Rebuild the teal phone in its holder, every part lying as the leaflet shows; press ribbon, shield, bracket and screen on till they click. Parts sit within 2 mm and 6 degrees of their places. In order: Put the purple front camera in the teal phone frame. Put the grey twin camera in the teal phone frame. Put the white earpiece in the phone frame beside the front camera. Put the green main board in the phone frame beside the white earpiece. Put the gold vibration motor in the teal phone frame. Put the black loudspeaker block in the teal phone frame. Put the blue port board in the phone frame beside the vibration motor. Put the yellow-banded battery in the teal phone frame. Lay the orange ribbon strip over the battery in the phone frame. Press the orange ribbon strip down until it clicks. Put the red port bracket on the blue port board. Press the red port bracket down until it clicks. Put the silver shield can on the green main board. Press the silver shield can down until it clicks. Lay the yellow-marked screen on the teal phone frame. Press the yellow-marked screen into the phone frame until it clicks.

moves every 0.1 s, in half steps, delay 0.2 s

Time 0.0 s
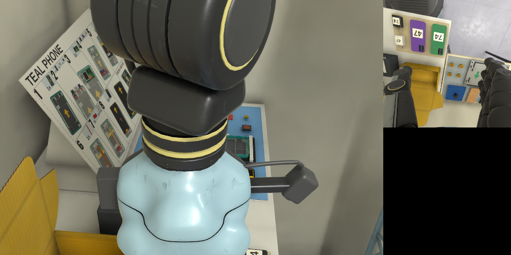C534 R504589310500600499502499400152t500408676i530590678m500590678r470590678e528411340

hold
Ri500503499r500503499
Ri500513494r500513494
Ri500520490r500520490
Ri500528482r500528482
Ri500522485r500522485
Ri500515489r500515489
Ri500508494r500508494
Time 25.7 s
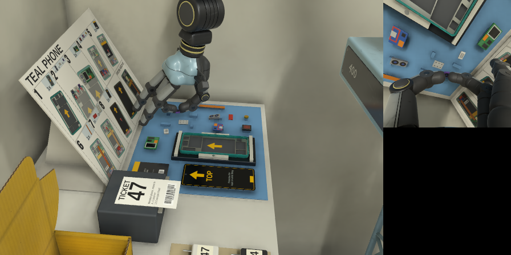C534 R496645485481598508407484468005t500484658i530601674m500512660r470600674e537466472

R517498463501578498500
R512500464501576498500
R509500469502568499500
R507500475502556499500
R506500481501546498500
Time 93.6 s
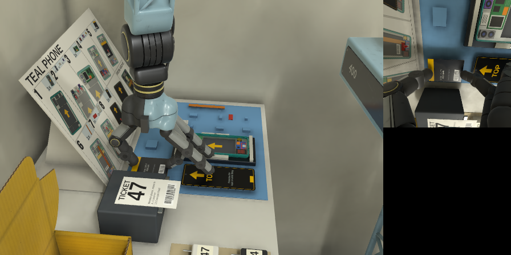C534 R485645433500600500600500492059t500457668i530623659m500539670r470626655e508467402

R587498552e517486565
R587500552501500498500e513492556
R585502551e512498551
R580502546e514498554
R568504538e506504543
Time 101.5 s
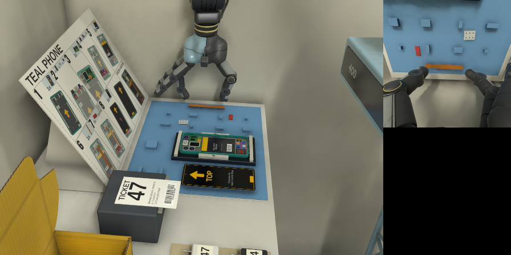C534 R514643507500600500401500511084t500445676i530624657m500552678r470624657e525468461

R502508501
R502518501
R502522501
R502522501
R502516501
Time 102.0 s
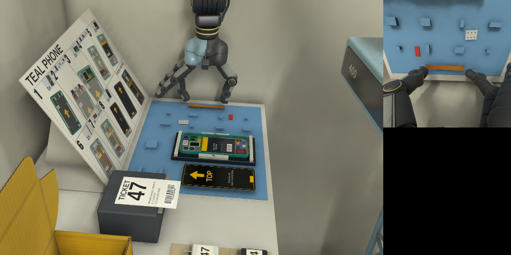C534 R514645507500600500401500511084t500445676i530624657m500552678r470624657e525469462

R502510501
R500506500
hold
hold
Rt500502500m500498500
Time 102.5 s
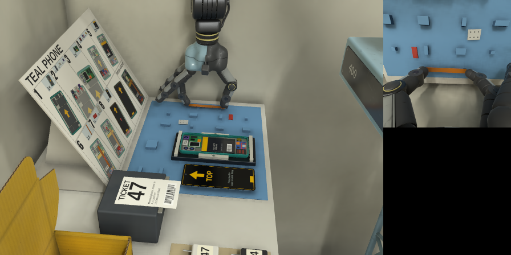C534 R515648507500600500401500511084t500445676i530624657m500552678r470624657e524472465

Rt500505500m500495500
hold
Rt500505500m500501500
Rt500505499m500501500
Rt500505498
Rt500505496
Rt500502501m500495500
Rt500504501i500495504m500489499r500495504
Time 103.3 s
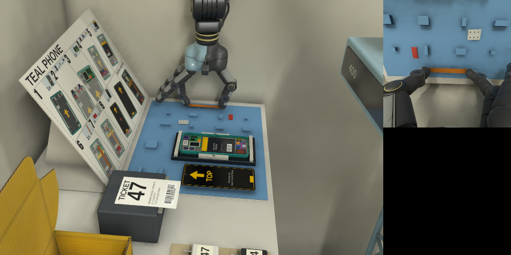C534 R515648507500600500401500511079t500450675i530624657m500553678r470624657e524472465

R500500500t500505502i500493506r500493506
Rt500506500i500493506r500493506
Rt500508497i500492506m500492500r500492506
Ri500492506r500492506
Ri500492506r500492506
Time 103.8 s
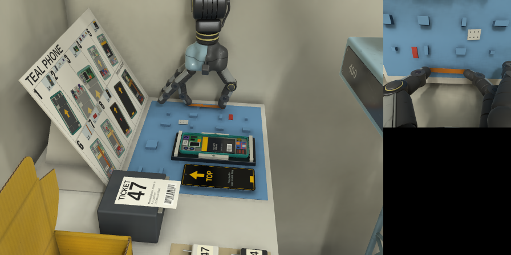C534 R515648507500600500401500511074t500451675i530618663m500548678r470618662e525472465

Ri500492505r500492505
Rt500507498i500493505r500492505
R500500500
R500496500i500495502r500494503
R500484500i500499500
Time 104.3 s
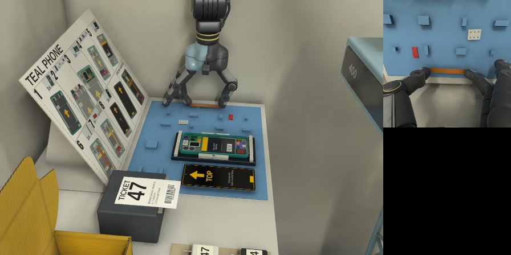C534 R515648507500600500401500511074t500452673i530607671m500549678r470606671e525472465

R500472494499500502500e504480480
R503466468i500497501m500490499r500498501e506468466
R509468438501500498500e508462457
R512480414e506466456
R514492400499498498500e503472461
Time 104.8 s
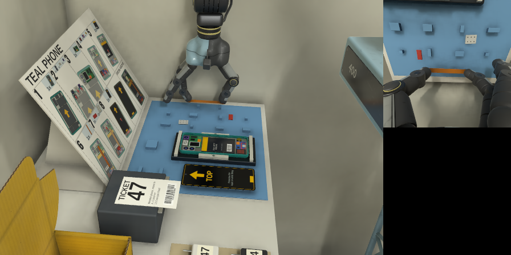C534 R515643503499600500401499511074t500452673i530603672m500549678r470601673e526467461

R513500396499498498500e500478465
R513500396e501480467
R513500398
R515500404499498498500
R512504422
